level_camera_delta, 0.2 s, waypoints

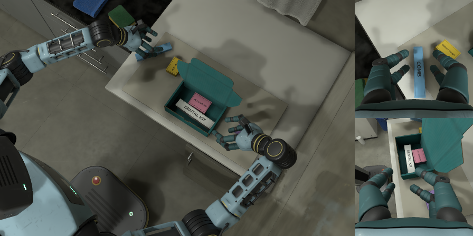R 164 1088 298, -52 67 53, 71 0 70, 42, tips 19 -48 131, 19 10 131, -19 -1 125, -19 -51 131. L -88 1153 639, 70 67 25, 34 0 -94, 46, tips 18 45 131, 19 -17 131, -19 -17 131, -19 45 131. Base. Camera 2045, 0 96 29, 100 0 0

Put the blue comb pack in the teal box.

R500500500500499500499i500500500m500500500r500500500 L503522500500500500499t500500500i500500500m500500500 B500500500
